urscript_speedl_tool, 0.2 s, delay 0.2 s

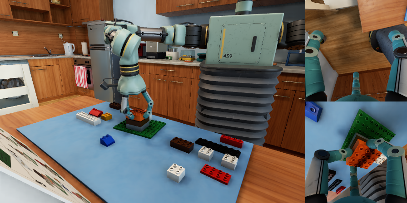R -63 229 556, 6 99 12, 48 -13 87, 46, tips 0 -17 141, 37 11 145, -35 12 145. L 527 40 290, 0 100 0, -94 0 34, 142, tips 0 82 147, 71 -41 147, -71 -41 147. Base. Camera 1050, 0 31 95, 100 0 0

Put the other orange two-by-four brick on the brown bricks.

speedl(in_tool([-0.001, -0.002, 0.016, 0.00, 0.00, 0.00]), a=5) # right
rq_move(199) # right
set_thumb([0.000, 0.000, 0.000]) # right
set_index([0.000, 0.000, 0.000]) # right
set_middle([0.000, 0.000, 0.000]) # right
speedl(in_tool([0.000, 0.000, 0.000, 0.00, 0.00, 0.00]), a=5) # left
rq_move(0) # left
set_thumb([0.000, 0.000, 0.000]) # left
set_index([0.000, 0.000, 0.000]) # left
set_middle([0.000, 0.000, 0.000]) # left
set_base([0.000, 0.000, 0.00])
